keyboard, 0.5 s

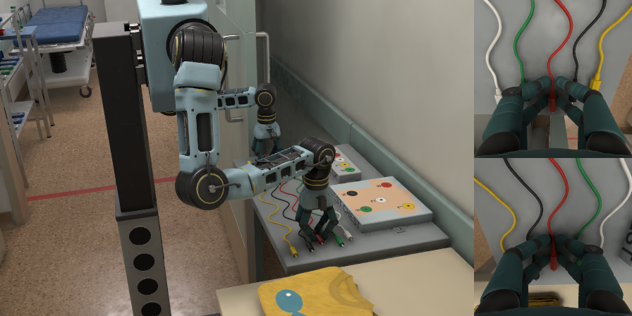R 166 735 1107, 1 100 0, 98 -1 20, 6, tips 19 -11 131, 19 11 131, -19 14 132, -19 -13 131. L 68 735 1554, 1 100 0, -98 1 -22, 6, tips 19 11 131, 19 -11 131, -19 -15 131, -19 13 131. Base. Camera 750, -2 42 91, 100 5 0

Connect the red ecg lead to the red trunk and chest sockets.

R> f1 x6 thumb 0 7 0 index 0 -5 0 L> x6 thumb 0 -6 0 index 0 5 0 ring 0 5 0
